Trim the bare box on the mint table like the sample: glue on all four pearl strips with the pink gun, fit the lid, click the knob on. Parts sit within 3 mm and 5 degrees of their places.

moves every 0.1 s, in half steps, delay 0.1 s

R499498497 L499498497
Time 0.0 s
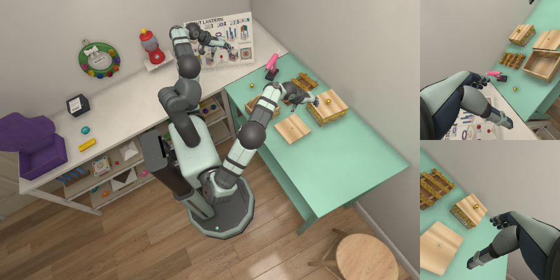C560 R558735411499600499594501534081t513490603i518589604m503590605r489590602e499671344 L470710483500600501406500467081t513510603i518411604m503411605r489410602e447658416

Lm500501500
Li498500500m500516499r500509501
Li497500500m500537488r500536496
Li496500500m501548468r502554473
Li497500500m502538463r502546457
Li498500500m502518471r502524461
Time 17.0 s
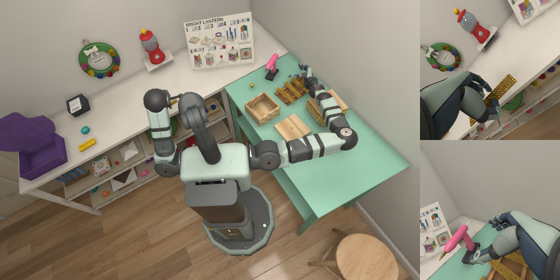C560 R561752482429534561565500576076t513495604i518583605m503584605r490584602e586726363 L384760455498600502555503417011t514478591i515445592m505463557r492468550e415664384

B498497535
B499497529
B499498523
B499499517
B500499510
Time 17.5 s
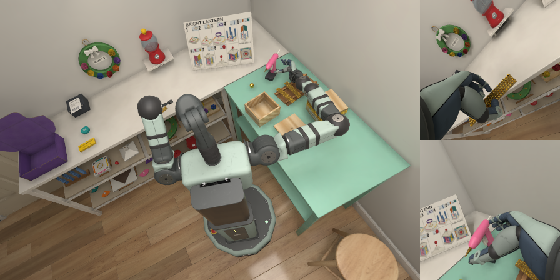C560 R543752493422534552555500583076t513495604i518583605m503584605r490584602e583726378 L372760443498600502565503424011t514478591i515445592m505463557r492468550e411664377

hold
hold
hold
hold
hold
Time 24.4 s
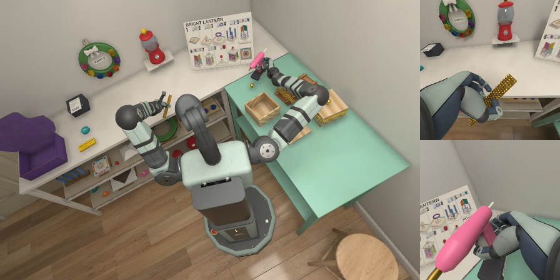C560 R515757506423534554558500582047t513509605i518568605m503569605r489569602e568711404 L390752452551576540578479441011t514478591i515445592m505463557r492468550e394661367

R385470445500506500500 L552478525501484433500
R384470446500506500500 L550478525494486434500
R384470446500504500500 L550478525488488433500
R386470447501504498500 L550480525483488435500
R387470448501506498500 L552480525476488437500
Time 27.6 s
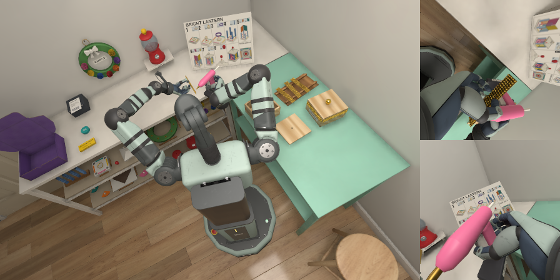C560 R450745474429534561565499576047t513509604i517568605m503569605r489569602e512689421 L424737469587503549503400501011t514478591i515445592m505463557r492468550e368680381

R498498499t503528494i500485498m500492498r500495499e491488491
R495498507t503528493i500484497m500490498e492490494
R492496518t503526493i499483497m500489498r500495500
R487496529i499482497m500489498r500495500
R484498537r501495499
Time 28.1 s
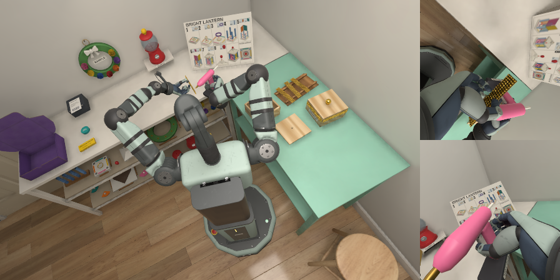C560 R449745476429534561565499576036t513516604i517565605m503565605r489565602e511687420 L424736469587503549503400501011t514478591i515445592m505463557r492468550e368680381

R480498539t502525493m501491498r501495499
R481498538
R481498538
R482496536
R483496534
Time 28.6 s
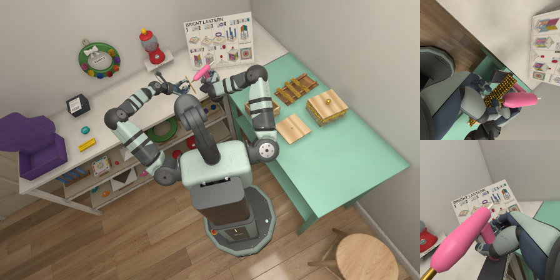C560 R444745487429534561565499576036t514515604i517563605m503563605r490563601e510690422 L424737469587503549503400501011t514478591i515445592m505463557r492468550e368680381

R488498527
R492498518
R497496507
R500496500
hold
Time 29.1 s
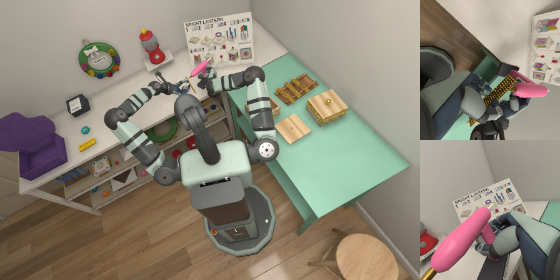C560 R440745494428534561565499576036t514515604i517563605m503563605r490563601e507692423 L424737469587503549503400501011t514478591i515445592m505463557r492468550e368680381

hold
Rt500526493i501485497
Rt500522494i501487497m500493498r500497500
R500498500t499517496i500490498m500495499
R498498505t500513497i500493498m500496499r500498500
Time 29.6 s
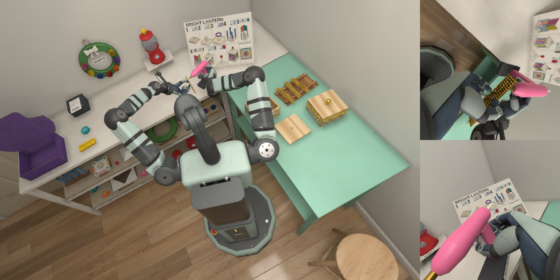C560 R440745494428534561565499576036t512515604i518563605m503564605r490564602e507692423 L424737469587503549503400501011t514478591i515445592m505463557r492468550e368680381

R497498507t501511498i500495499m501497499
R498498505t501510499i500496500r500498500
R498498504t502510499i500496500m500497500r500499500
R500496504t501510499i500496500m500497500
R501496503i500497499r500499500
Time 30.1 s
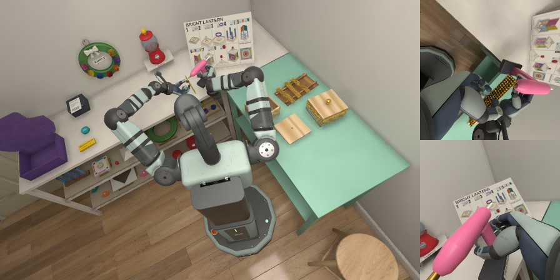C560 R439745496428534561565499576043t512510605i518565606m503566606r489566602e506693423 L424737469587503549503400501011t514478591i515445592m505463557r492468550e368680381

R503498503t501510499m500497499
R518498508
R534498513t502510499i500496500
R528496510t502510499r500499499
hold
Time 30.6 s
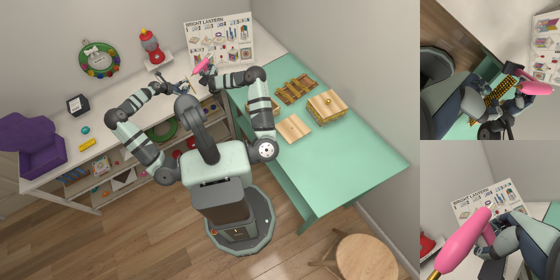C560 R443746499428534561565499576045t512509604i517566605m503567606r489567603e509693423 L424737469587503549503400501011t514478591i515445592m505463557r492468550e368680381

Rt501509500
Rr500499500
hold
R502498496
R512498499r500499500 L515506491
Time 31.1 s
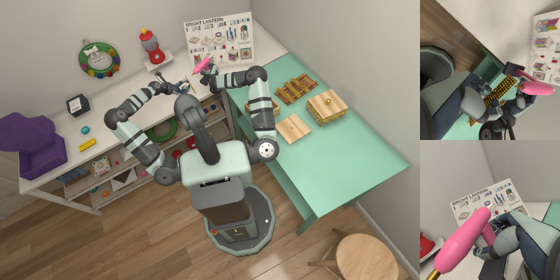C560 R443745499428534561565499576046t512508605i517566606m503567606r489567602e510693423 L424737469587503549503400501011t514478591i515445592m505463557r492468550e368680381

R524498504 L538518479
R538498513500490500500e553502499 L565532467500498500500
R549500517500470500500e585504496 L589544456500496500500
R544498513500460500500e585504492 L603552449500496500500
R526494505499462502500 L607554447500496500500
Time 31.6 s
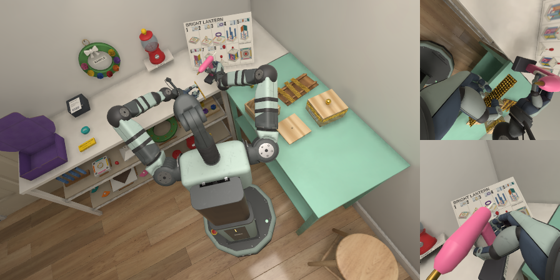C560 R450746502421535551554499584046t512508605i517566606m503567606r489567602e520692423 L438745462586503551502400501011t514478591i515445592m505463557r492468550e372678382

R506494501500474500500 L601554444
R498496499502488501500 L599556445498496499500
R497498497 L598556447
L600556446500496500500e589516546
L600554448
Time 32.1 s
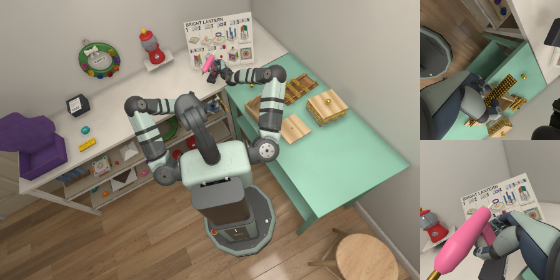C560 R452746502414534538540499592046t512508605i517566606m503567606r489567602e528693421 L465760449584503553502400502011t514478591i515445592m505463557r492468550e388679393

Rt503510499 L601554449500496500500
L594556456
L582560468501498498500
L563556482501498498500e554562537
L538544497e523558532
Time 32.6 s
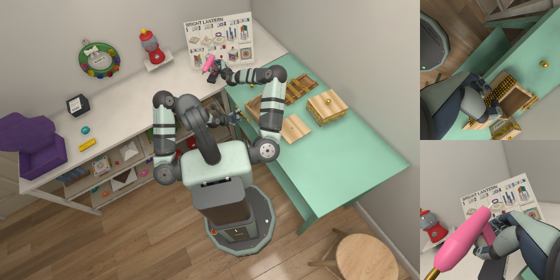C560 R452745502414534538540499592046t513508605i517567606m503567606r489567602e528693421 L490775438583502556501400502011t514478591i515445592m505463557r492468550e413688402

L518528504e508538521
L504512502e505518509
Le501504503
hold
hold
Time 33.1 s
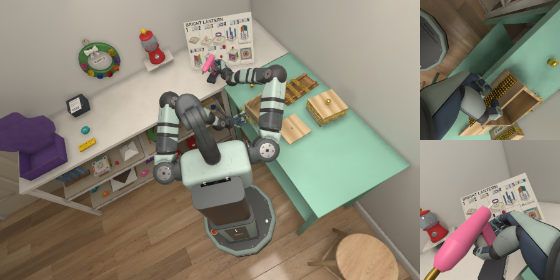C560 R452745502414534538540499592046t513508605i517567606m503567606r489567602e528693422 L494781439583502556501400502011t514478591i515445592m505463557r492468550e417696407

hold
hold
R497496497 L496498498
Rt500510499
L496498498
R497496497
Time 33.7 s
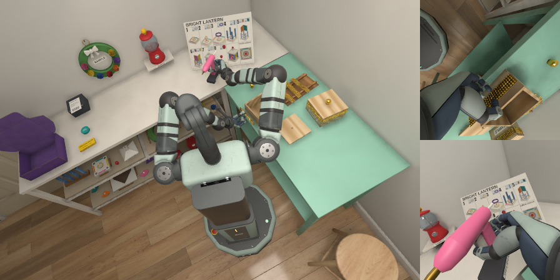C560 R452745502414534538540499592046t513508604i517567606m503567606r489567602e528693422 L494781439583502556501400502011t514478591i515445592m505463557r492468550e416695407

hold
hold
L506498501502498501500e498510504
L514500504e499516506
L518500508503498499500e502520510
L520500509503498499500e504520511
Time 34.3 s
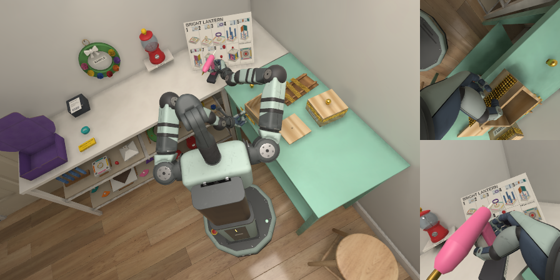C560 R452745502414534538540499592046t512508604i517567606m503567606r489567602e528693421 L495781440582502557502400501011t514478591i515445592m505463557r492468550e416697407

L516500507e500520509
Rt502510499m501496499 L512500503e497518507
L504498502e496510505
Le497504503
hold
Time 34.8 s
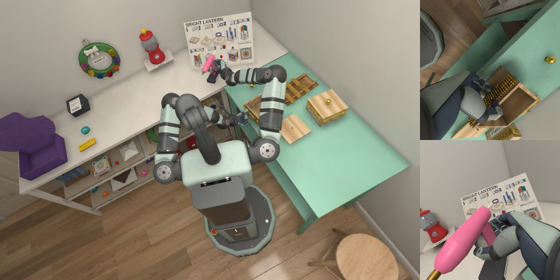C560 R452745502414534538540499592046t512508604i517567606m503567606r489567602e528693421 L499781442582501557501400500011t514478591i515445592m505463557r492468550e416701409

R499498497
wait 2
L499498497
L501498498
L504498500
L504498500
L505498502
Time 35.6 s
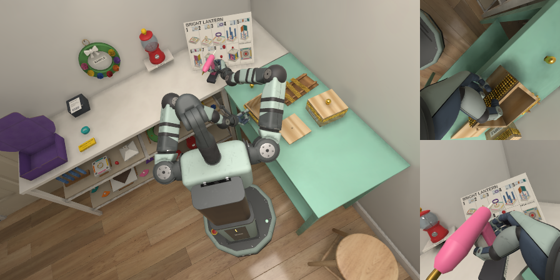C560 R452745502414534538540499592046t512508604i517567606m504567605r489567602e528693422 L499781442582501557501400500011t514478591i515445592m505463557r492468550e417701409

L505498502
Rt503510500 L505498502e496512505
Le490516507
hold
L497498497e486512507
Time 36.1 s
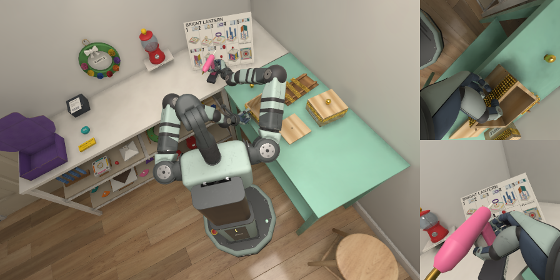C560 R452745502414534538540499592046t513508604i517567606m504567605r489567602e528693421 L501781443582501557501400500011t514478591i515445592m505463557r492468550e416703410

L494498493
L491500491
hold
L495498496
Rt500510499
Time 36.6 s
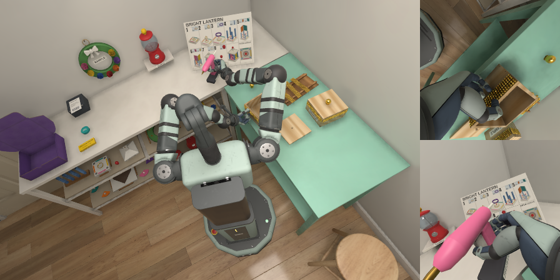C560 R452745502414534538540499592046t514508605i517567606m504567605r489567602e528693422 L500781443582501557501400500011t514478591i515445592m505463557r492468550e414704410

hold
Lt500497499i500503499
Lt500499500i500501500
Lt500501500i500499500
hold
Lt500502500i500498500
Lt500504500i500495500m500500502r500499502
Lt500506500i499493500m500500503r500499504
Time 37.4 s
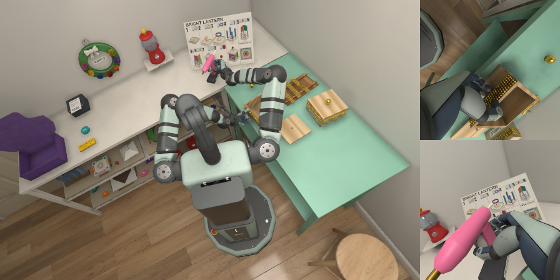C560 R452745502414534538540499592046t512508604i517567606m504567605r489567602e528693422 L500781443582501557502400500013t514479591i515444592m505463557r492468550e414704410

Lt500503499i499495499m500500504
Lm500500503r500499504
Lm500500502
L497498497
R499494497 L491498491m500500501
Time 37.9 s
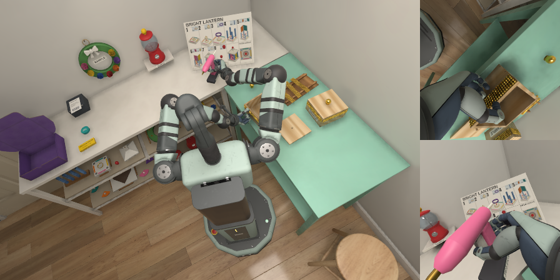C560 R452745502414534538540499592046t512508604i517567606m504567605r489567602e528693422 L500781443582501557501400500020t514483590i514438591m505463561r492467555e414704410

R499492497 L478496486
R497488497 L453486482508502506500
R497488497t502510499m500496499 L428476485519506517500
R498486495 L401476502533514534500
R500486496 L385482521545520551500
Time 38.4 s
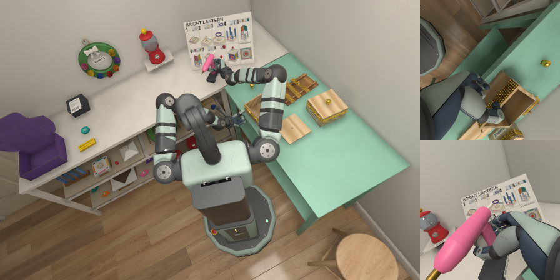C560 R452744502414534538540499592046t512508604i517567606m504567605r489567602e528693421 L491779440583502556507400494020t514483590i514438591m505463562r492467555e408699409

R499486497 L378484533549526563500
R499486497 L376484539546528569500
R499486497 L376484539540530572500
R499486497 L375484536535530574500e486450457
R499486497 L376482539528532576500
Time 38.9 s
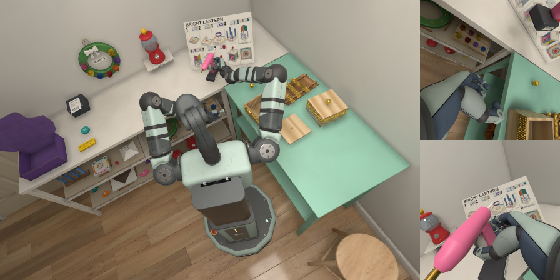C560 R452741502414534538540499592046t513509604i517567606m503567605r489567602e528691420 L459776448585531542550428451020t514483590i514438591m505463562r492467555e399683399

R499486497 L378482538521534577500
R499486497 L379482541514536578500
R499486497 L379484541507536578500
R500486496 L382484540501538577500
R502486496 L385486539495538575500
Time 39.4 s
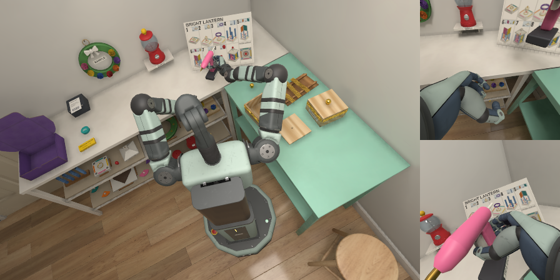C560 R451738502414534538540499592046t513509604i517567606m503567605r489567602e529690419 L426773459558577527562480424020t514483590i514438591m505463562r492467555e398674389

R502488496 L385486539488540571500
R501488498 L386488539483540569500
R499490497 L409490532485532554500
R499490497 L436494520488522536500
L468496508492512518500
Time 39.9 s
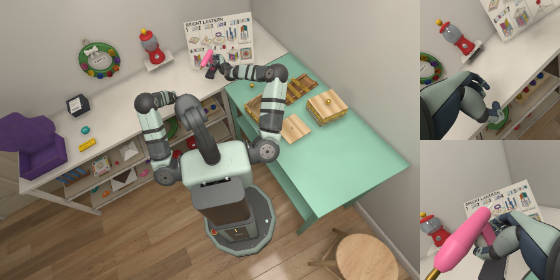C560 R451736502414534538540499592046t513509604i517567606m503567605r489567602e529689418 L395770469508599506537503407020t514483590i514438591m505463562r492467555e402674390

hold
hold
L502500496502500501500
hold
L499500497
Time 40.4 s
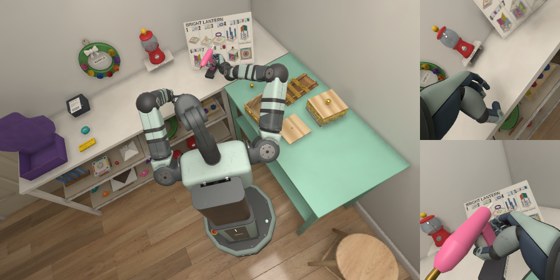C560 R451735502414534538540499592046t513509604i517567606m503567605r489567602e529688418 L391770470500600503531502405020t514483590i514438591m505463562r492467555e403675391

hold
L499498497
hold
L502498496
hold
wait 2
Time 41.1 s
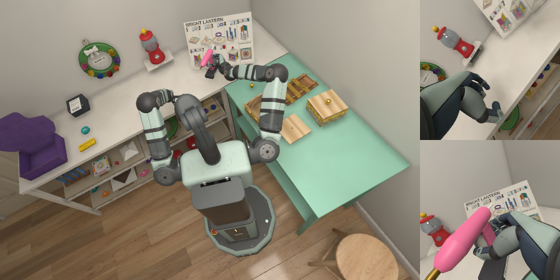C560 R451735502414534538540499592046t513509604i517567606m503567605r489567602e529688418 L391770470500600503531503405020t514483590i514438591m505463562r492467555e403675391

B500500498
B501501493
B502502485
B503504476
B504505468
B505506460
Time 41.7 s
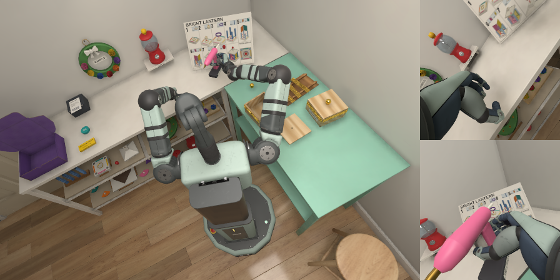C560 R459735503416534543545499589046t513509604i517567606m503567605r489567602e531688416 L397770474500600503526503404020t514483590i514438591m505463562r492467555e405675394

B505506454
B506507447
B507508440
B508509434
B508510429
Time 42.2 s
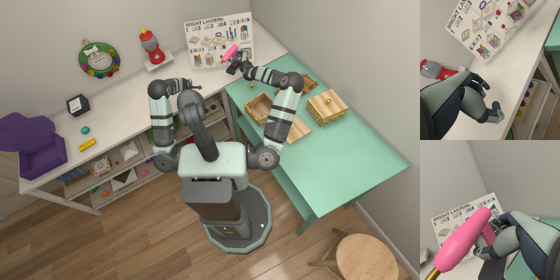C560 R487735504426534558561499579046t513509604i517567606m503567605r489567602e541688405 L421770486500600503507503400020t514483590i514438591m505463562r492467555e413675406

B509510426
B510511422
B510511418
B510511415
B510511415
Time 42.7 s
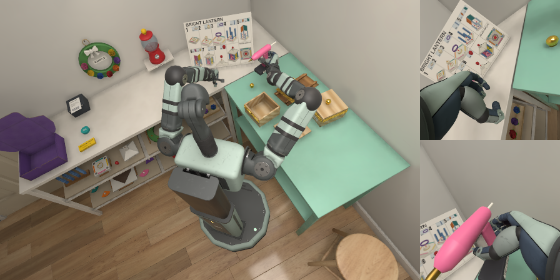C560 R529735494445534576581499559046t513509604i517567606m503567605r489567602e552688385 L460770497501600503479503402020t514483590i514438591m505463562r492467555e429675421

B511512415
B511512416
B510511416
B510511417
B510511421
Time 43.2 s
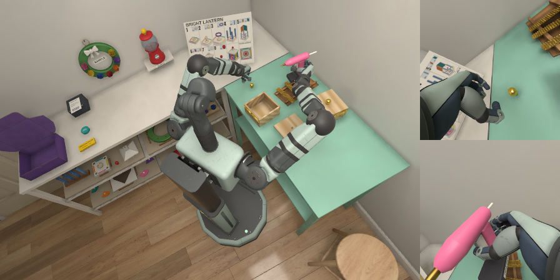C560 R569735471471534589595499531046t513509604i517567606m503567605r489567602e557688359 L504770495502600502450503413020t514483590i514438591m505463562r492467555e451675432

B509510425
B508509428
B508509433
B508509439
B507508446
